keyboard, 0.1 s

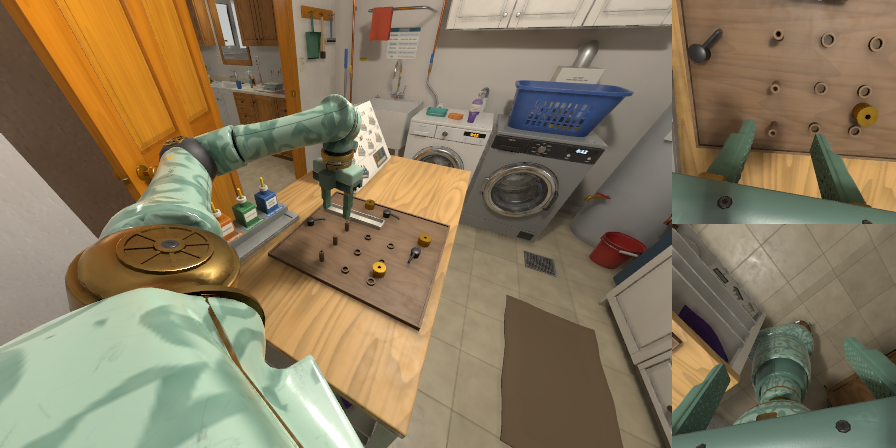R 354 229 22, 0 100 0, 57 0 -82, 110. L 1 328 466, -1 100 1, 78 2 -63, 54. Base. Head 55 39. Camera 489, 0 63 78, 100 0 0

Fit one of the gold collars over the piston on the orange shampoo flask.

L> d17 f10 s13 q2
